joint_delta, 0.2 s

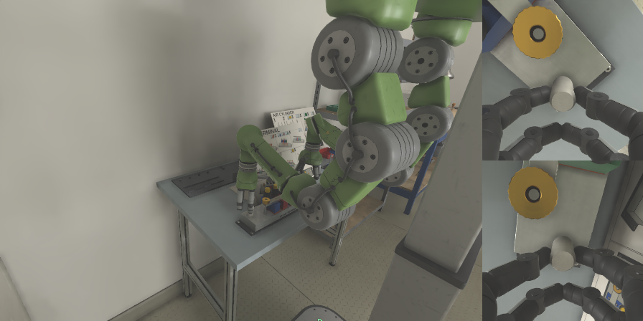R joints -5 -19 22 109 121 147 113, 366 -172 70, 0 0 -100, 97 23 0, 15, tips 18 -15 146, 18 16 146, -18 6 142, -18 -5 142. L joints -6 -28 41 95 127 139 87, 375 168 69, 0 0 -100, -70 72 0, 16, tips 19 15 146, 18 -16 146, -18 -6 142, -18 5 142. Torso joints 778. Base. Camera -143 639 551, 70 -59 -40, -63 -77 4

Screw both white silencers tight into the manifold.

R498513452545481523768485t500516493i500476489m500489495r500511495 L486470568447524465253485t499482492i500522490m500513494r500487494 B500500500
